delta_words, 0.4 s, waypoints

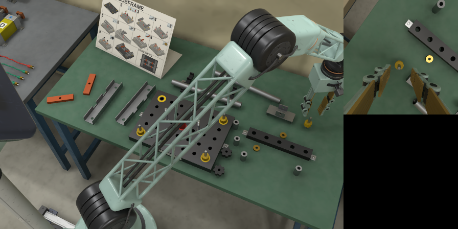R 527 1237 877, -2 100 0, -100 -2 -8, 54. Base. Camera 1368, -3 82 57, 100 4 0

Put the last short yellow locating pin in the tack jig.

R right 4 down 84 near 1 tipright 1 B500500500
